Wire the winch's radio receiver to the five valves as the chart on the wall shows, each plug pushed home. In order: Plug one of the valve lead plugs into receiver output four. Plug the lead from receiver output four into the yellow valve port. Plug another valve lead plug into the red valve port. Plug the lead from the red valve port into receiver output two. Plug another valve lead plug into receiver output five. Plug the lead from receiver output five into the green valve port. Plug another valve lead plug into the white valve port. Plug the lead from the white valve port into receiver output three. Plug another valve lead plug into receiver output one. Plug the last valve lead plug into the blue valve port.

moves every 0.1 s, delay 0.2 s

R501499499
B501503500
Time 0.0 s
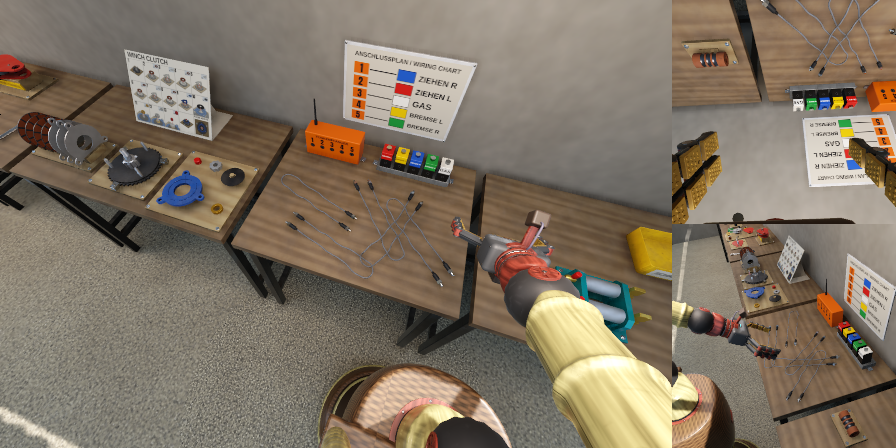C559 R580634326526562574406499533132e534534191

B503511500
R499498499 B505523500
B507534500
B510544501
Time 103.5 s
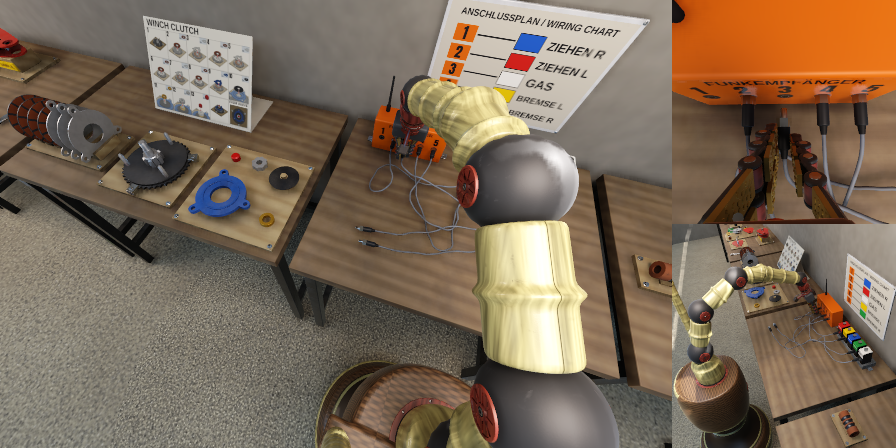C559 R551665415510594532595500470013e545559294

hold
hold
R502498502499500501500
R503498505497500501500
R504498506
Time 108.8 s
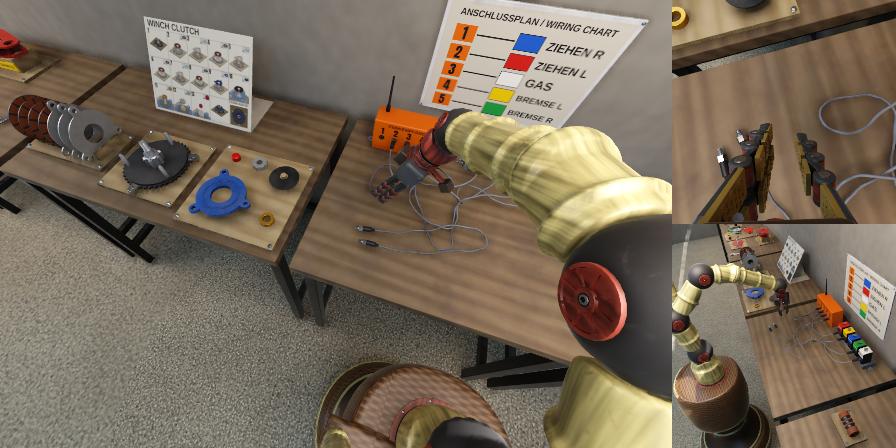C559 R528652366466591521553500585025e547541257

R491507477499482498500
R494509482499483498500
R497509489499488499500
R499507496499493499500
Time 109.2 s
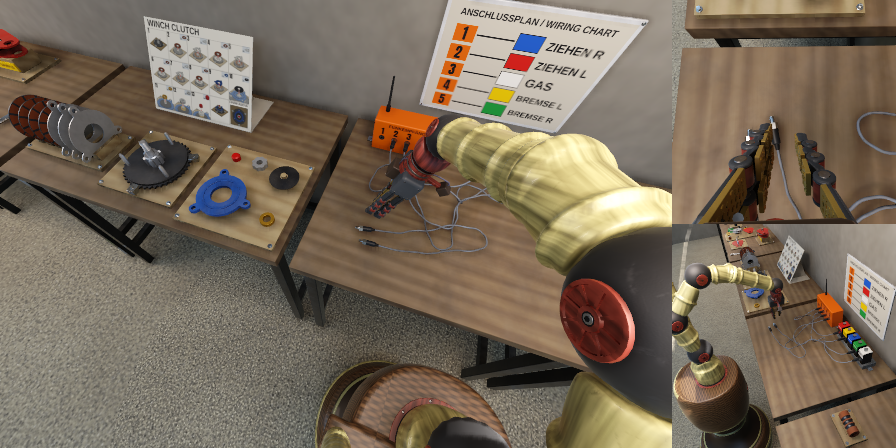C559 R523655355465593510527500596025e546540255

R500504498500496500500
hold
hold
hold
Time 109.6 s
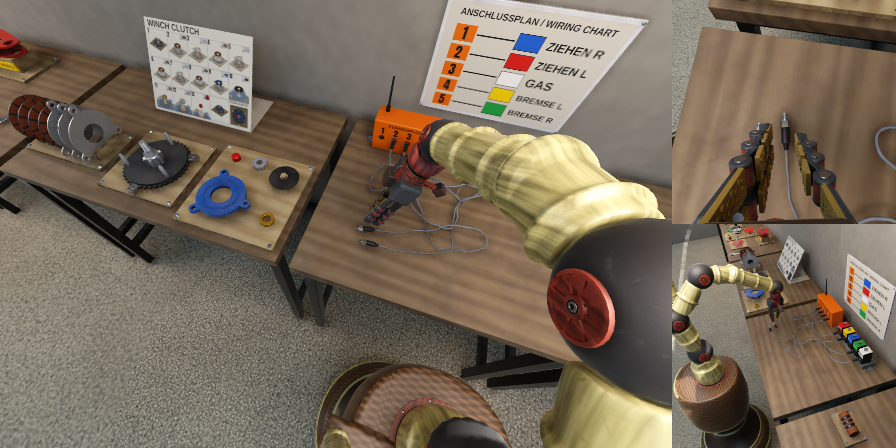C559 R522659352465594504514501599025e546542257

R500502500
R500507500
R500515500
R499521499
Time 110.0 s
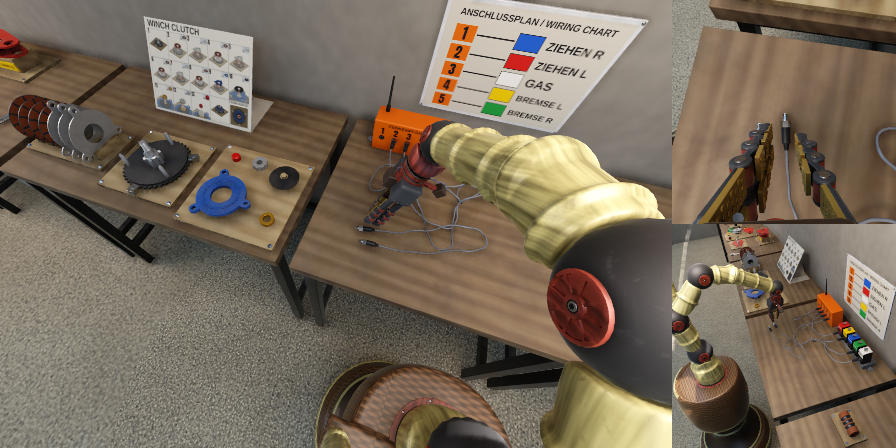C559 R522659352465594504514501599025e546542258

R499525499
R500524499
R500519499
R500513499
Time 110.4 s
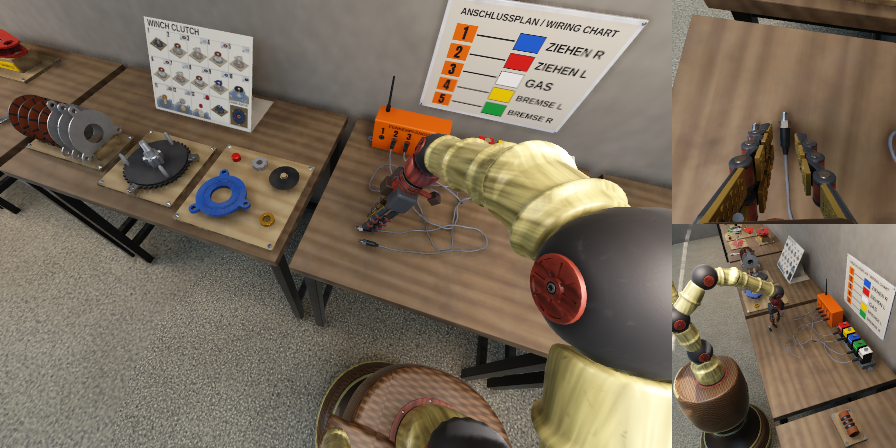C559 R522668353465594504514501599025e546545262

R501508499
R501505499
hold
hold
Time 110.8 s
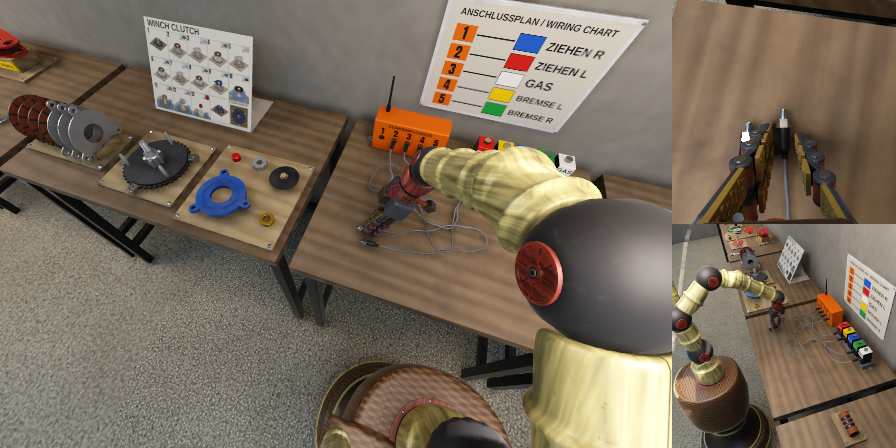C559 R522675353465594504514501599025e546547265

R500500499500500500475
hold
hold
hold
hold
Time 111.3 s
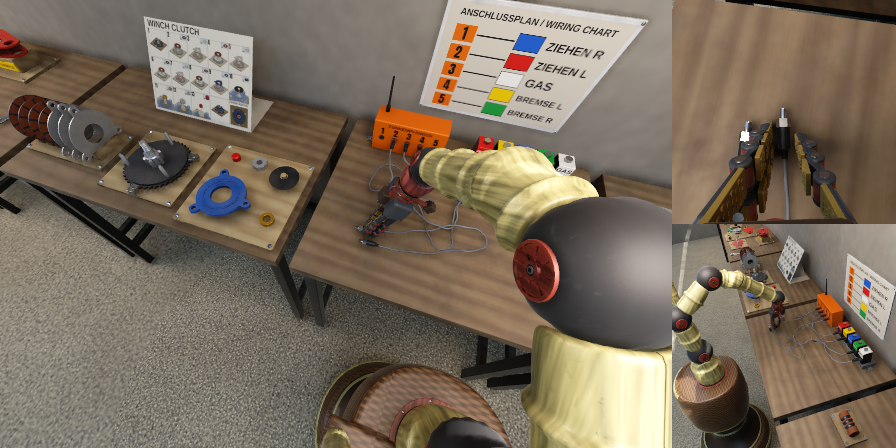C559 R522676353465594504514501599025e546547266

hold
hold
hold
hold
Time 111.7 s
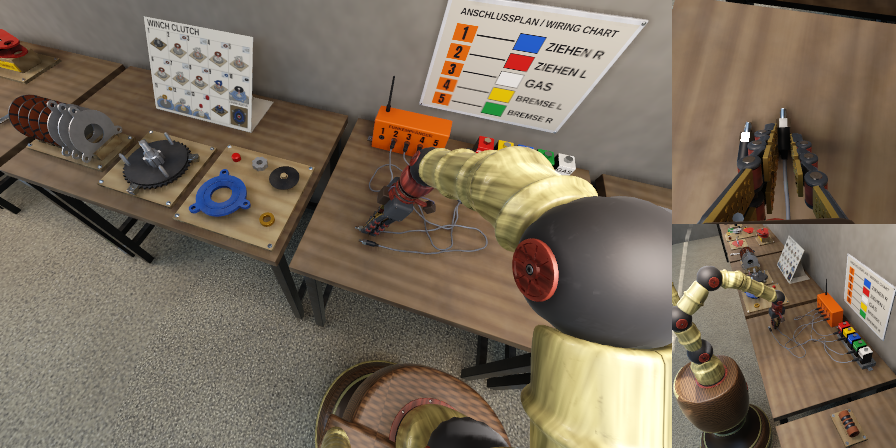C559 R522676353465594504514501599013e546547266

hold
Re499506497
hold
hold
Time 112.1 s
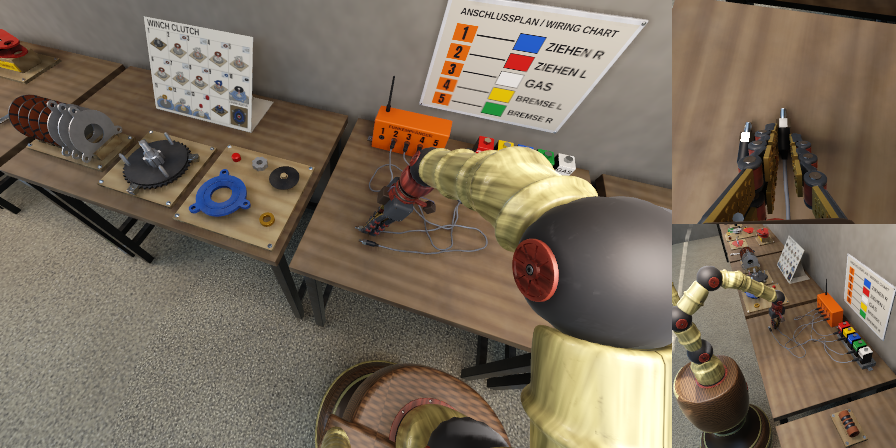C559 R522676353465594504514501599012e546547266

R501495498
R501489498500501500500
R500480499500505500500
R500473500500508501500
